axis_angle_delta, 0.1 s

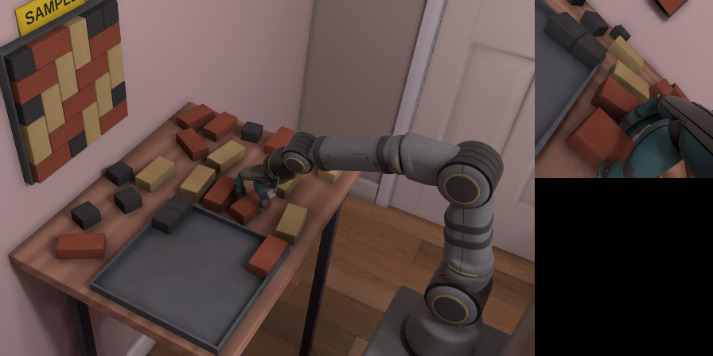R 518 -12 32, 0 0 -100, 98 -20 0, 39, tips 13 13 105, 18 64 105, 3 65 105. Base. Camera 56 836 940, 34 -67 -66, -86 -50 7

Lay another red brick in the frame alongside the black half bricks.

position: 0.2 0.5 3.9; rotation: -0.06 -0.03 1.00 0.5; gripper: 2.4; thumb: 0.2 2.6 -0.7; index: -0.1 -1.7 -0.4; middle: 0.0 -1.1 -0.3
